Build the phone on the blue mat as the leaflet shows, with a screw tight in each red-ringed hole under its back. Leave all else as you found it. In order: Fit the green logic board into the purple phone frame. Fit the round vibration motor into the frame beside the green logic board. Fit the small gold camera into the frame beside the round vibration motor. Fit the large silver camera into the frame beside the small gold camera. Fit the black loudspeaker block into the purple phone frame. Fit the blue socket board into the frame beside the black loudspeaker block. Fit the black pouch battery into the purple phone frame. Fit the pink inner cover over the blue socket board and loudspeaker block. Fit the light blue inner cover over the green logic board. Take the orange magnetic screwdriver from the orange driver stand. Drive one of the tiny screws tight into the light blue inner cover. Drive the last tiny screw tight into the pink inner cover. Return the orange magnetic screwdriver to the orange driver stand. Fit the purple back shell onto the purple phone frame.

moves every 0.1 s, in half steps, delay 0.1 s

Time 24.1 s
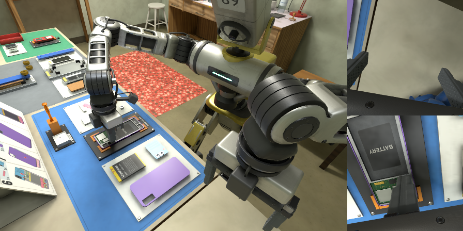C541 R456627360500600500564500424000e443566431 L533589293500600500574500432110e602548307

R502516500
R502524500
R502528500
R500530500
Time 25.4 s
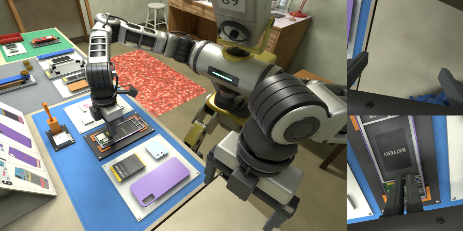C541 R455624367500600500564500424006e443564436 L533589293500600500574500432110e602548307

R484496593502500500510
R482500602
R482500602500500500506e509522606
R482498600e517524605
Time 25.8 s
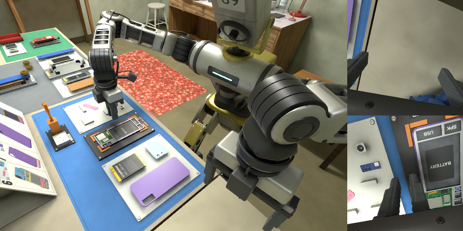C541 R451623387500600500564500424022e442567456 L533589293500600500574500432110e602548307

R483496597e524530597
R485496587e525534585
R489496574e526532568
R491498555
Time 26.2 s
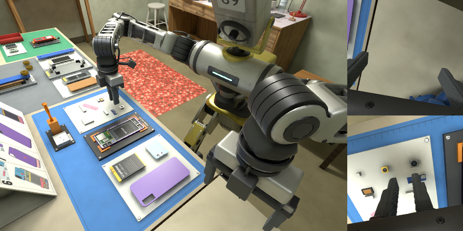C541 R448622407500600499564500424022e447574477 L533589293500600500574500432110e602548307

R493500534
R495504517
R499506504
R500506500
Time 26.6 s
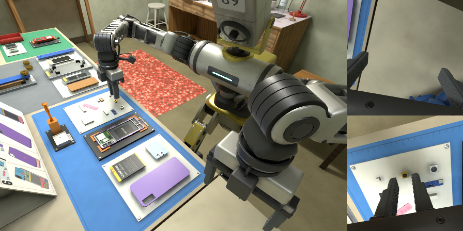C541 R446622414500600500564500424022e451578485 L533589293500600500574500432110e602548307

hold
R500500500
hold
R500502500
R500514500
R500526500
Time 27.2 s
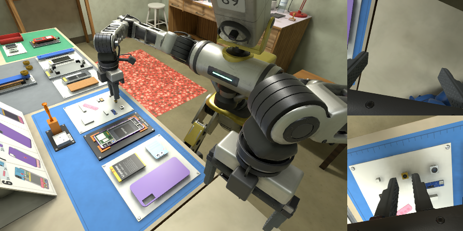C541 R446623414500600500564500424022e451578485 L533589293500600500574500432110e602548307

R498524500
R500516500
R500508500
hold
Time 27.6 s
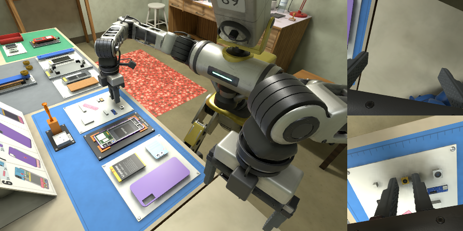C541 R446628414500600500565500424022e451579486 L533589293500600500574500432110e602548307

hold
R500500500500500500487
hold
hold
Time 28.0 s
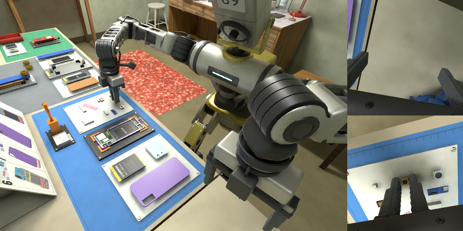C541 R446628414500600500564500424010e451579486 L533589293500600500574500432110e602548307

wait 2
R500496500500500500497
R500492500500500500506
R500486500
R500484500
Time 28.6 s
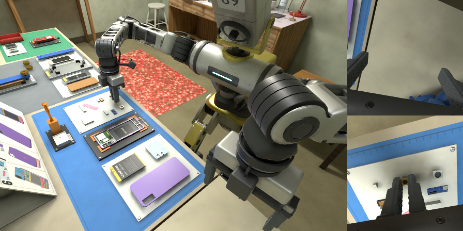C541 R446627414500600500565500424010e451579486 L533589293500600500574500432110e602548307

R500486500
R500492500
hold
hold
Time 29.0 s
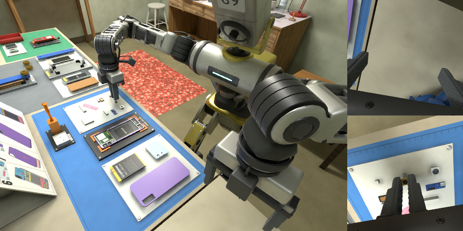C541 R446624414500600500564500424010e451579485 L533589293500600500574500432110e602548307

R502496479
R507494454
R510496431
R511498416e472460422
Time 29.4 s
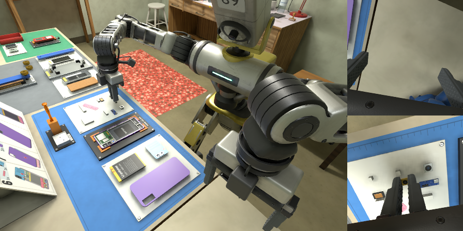C541 R447624411500600500564500424010e448576481 L533589293500600500574500432110e602548307

R512500408e476460411
R512500408e482466410
R512500408e487474409
R512500408e494480409
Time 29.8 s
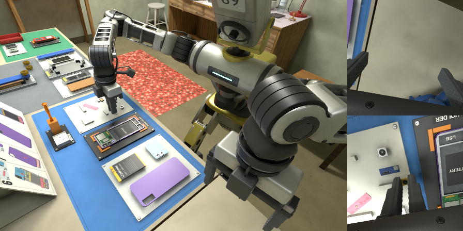C541 R449623392500600501565501424010e443568461 L533589293500600500574500432110e602548307

R512502410e500486410
R511502412e505490413
R510504420e507494425
R509508433e509498435
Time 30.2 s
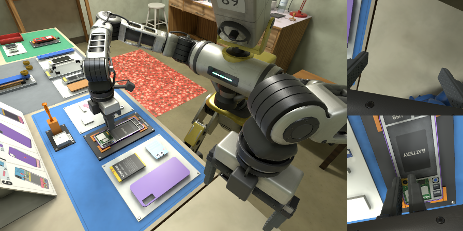C541 R452624369500600501564501424010e442564440 L533589293500600500574500432110e602548307

R506510452
R504510469
R501508485
R501508496
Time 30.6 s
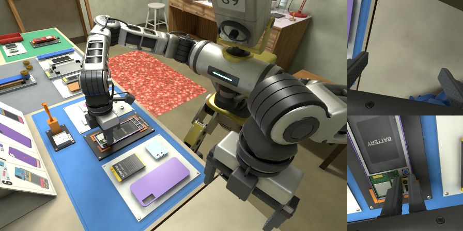C541 R454626358500600500564500424010e444564429 L533589293500600500574500432110e602548307

hold
hold
hold
R498500502
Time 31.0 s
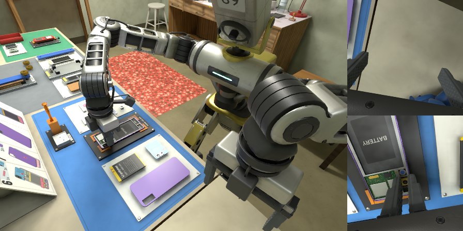C541 R454627357500600500565500424010e444565428 L533589293500600500574500432110e602548307

R498502502500498500500
hold
R500504500500500500510
R500502500500500500507
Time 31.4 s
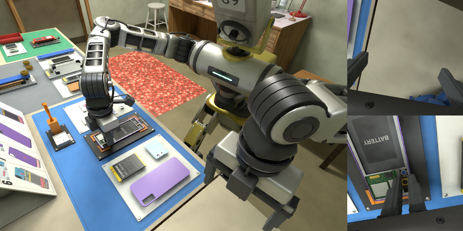C541 R454627358500600500565500424010e444565429 L533589293500600500574500432110e602548307

hold
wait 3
R500498500
R500496500500500500483
R498496502
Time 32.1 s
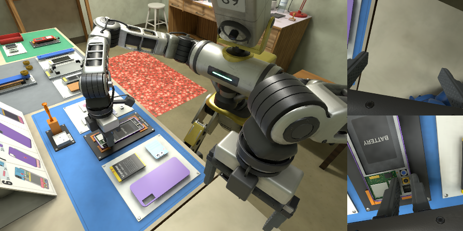C541 R454627358500600500565500424017e444565429 L533589293500600500574500432110e602548307

R496498503
R496504503
R498508502
R500514500
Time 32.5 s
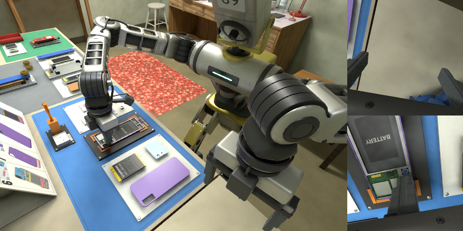C541 R453627358500600500565500424000e444565429 L533589293500600500574500432110e602548307

R500518500
R500524500
R502528500
R500530500
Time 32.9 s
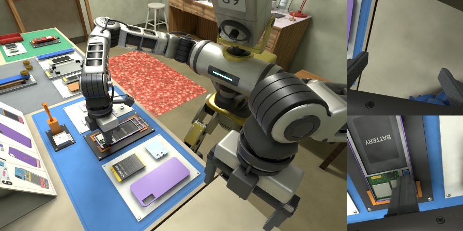C541 R453628358499600500565500424000e444566430 L533589293500600500574500432110e602548307

hold
hold
R502514500
R500498502
R502486510
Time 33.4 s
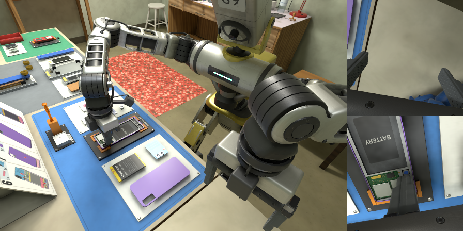C541 R453628358500600500565500424000e444566429 L533589293500600500574500432110e602548307

R502476520498500500510
R501478533500500500508
R501486545500500498504
R501492563
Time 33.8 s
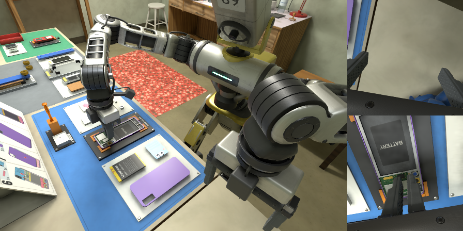C541 R453624364500600500565500424010e443564434 L533589293500600500574500432110e602548307

R502496579500500500506e495498577
R503500585
R503500585502502500506
R502498587
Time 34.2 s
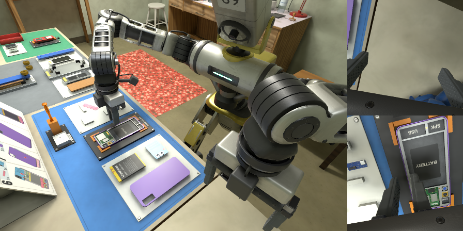C541 R454623379500600499565499424019e442565450 L533589293500600500574500432110e602548307

R503496585
R503496575
R500496561
R501498545
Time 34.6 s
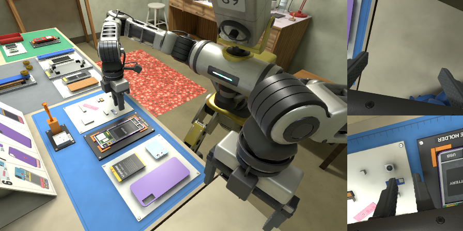C541 R454622399500600500565500424025e444570469 L533589293500600500574500432110e602548307

R502500530
R501504514500500500500
R499506504
hold
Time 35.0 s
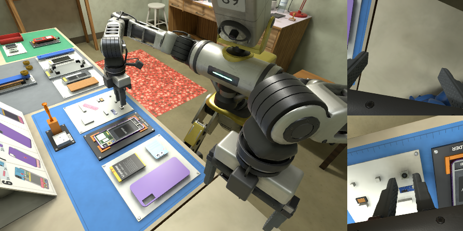C541 R455622404500600500565500424025e446573476 L533589293500600500574500432110e602548307

R500502500
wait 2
R500516500
R498528500
R500524500
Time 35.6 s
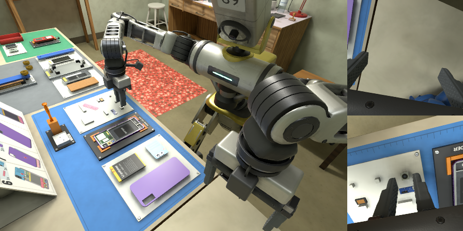C541 R455624404500600500565500424025e446573476 L533589293500600500574500432110e602548307

R500514500
R500508500
hold
hold
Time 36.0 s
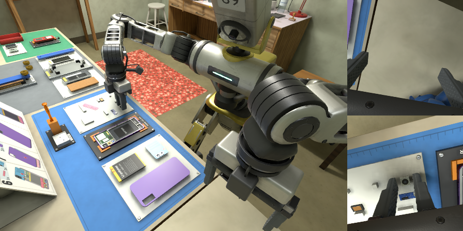C541 R454628404500600500565500424025e446575476 L533589293500600500574500432110e602548307

R500500500500500500485
hold
hold
hold
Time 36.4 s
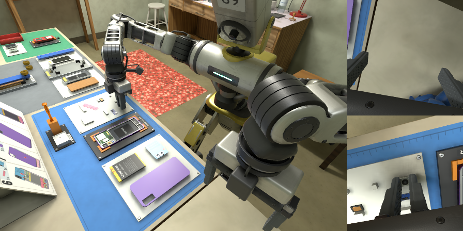C541 R454628404500600500565500424013e446575476 L533589293500600500574500432110e602548307

hold
R500496500
R500492500
R500486500
R500484500
R500488500
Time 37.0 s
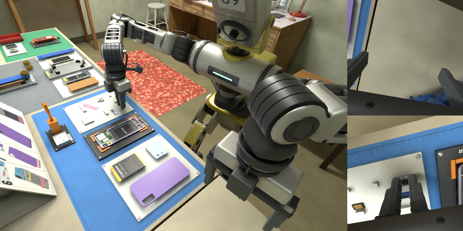C541 R454626404500600500565500424013e446574476 L533589293500600500574500432110e602548307

R500492500
hold
hold
hold
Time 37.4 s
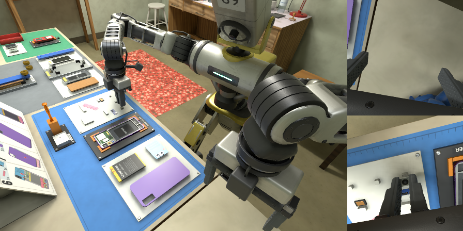C541 R454624404500600500565500424013e446574476 L533589293500600500574500432110e602548307

R499496476e493482477
R496494450e486472452
R495496427e483468426
R494500411
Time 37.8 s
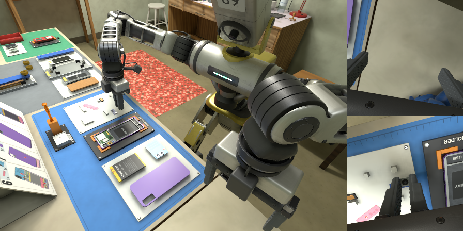C541 R454623397500600500565500424013e445570471 L533589293500600500574500432110e602548307

R493500404
R492500402
R492500402
R493502404
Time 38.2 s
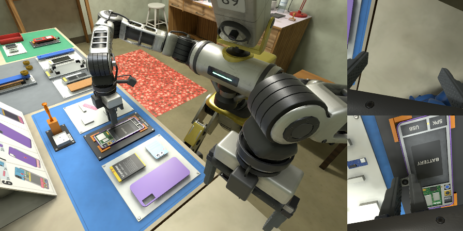C541 R452623376501600501565500424013e442565450 L533589293500600500574500432110e602548307

R495504415e510492420
R496506429
R495510448
R497512466
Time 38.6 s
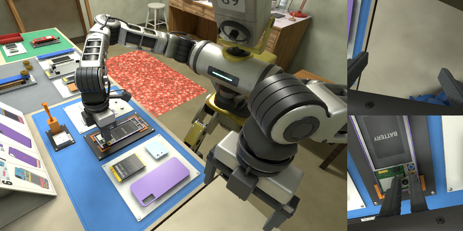C541 R451625358501600500565500424013e444564431 L533589293500600500574500432110e602548307

R499510484
R499508496
hold
hold
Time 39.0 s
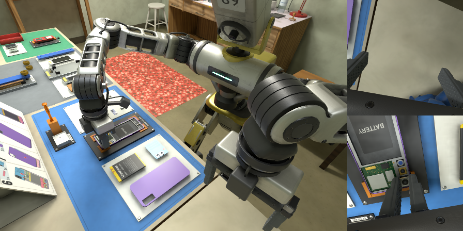C541 R451627355500600500565500424013e445565427 L533589293500600500574500432110e602548307

R500500500
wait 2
R500502500
hold
R500502500
R500502500500498500510
R500502500500498500507
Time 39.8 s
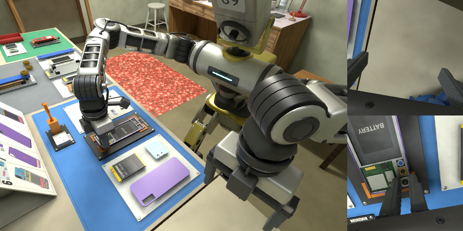C541 R451627355500600500565500424013e445565427 L533589293500600500574500432110e602548307

hold
hold
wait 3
R500498500
R500494500500500500480
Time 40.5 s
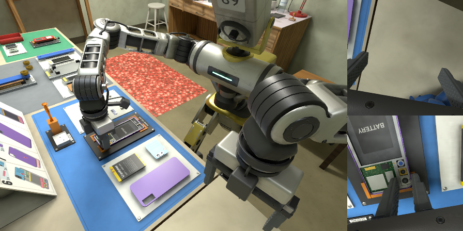C541 R451627355500600500565500424020e445566427 L533589293500600500574500432110e602548307

R499494504
R497500507
R497504505
R498508502
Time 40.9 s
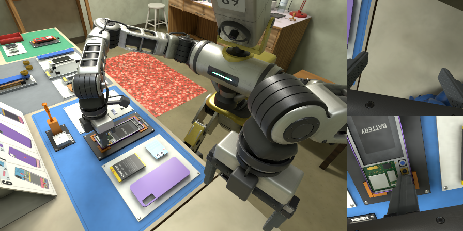C541 R451627356500600500565500424000e444565428 L533589293500600500574500432110e602548307

R500514500
R500518500
R500524500
R500528500
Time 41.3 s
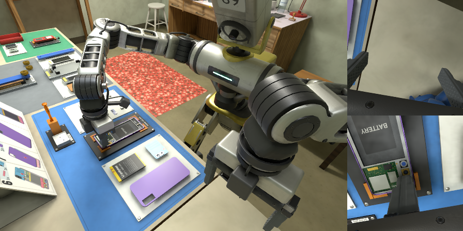C541 R450627356500600500565500424000e444566428 L533589293500600500574500432110e602548307

R500530500
hold
hold
R500514500
R500498502
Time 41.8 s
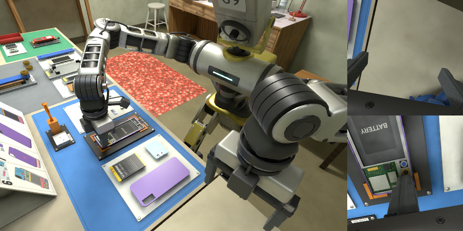C541 R450628356500600500565500424000e444566428 L533589293500600500574500432110e602548307

R498486509
R494476520500500500510
R489480535500500500508
R486488550500500500514
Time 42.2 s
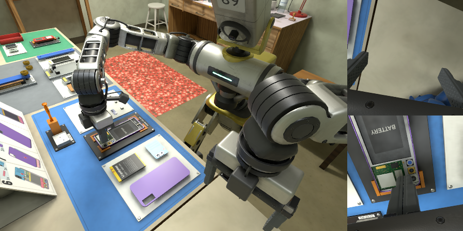C541 R450625358500600500565500424000e444565430 L533589293500600500574500432110e602548307

R478492572e491498573
R473494589500502500507e494498589
R473498595
R471500598500500500506
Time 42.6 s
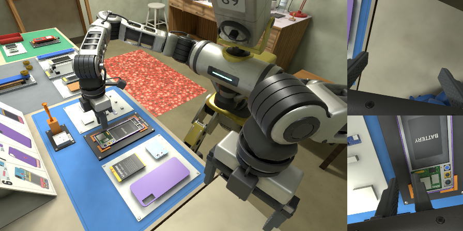C541 R445623373500600500565500424021e442565446 L533589293500600500574500432110e602548307

R471502598
R473502597502500500507
R471500596
R472500593
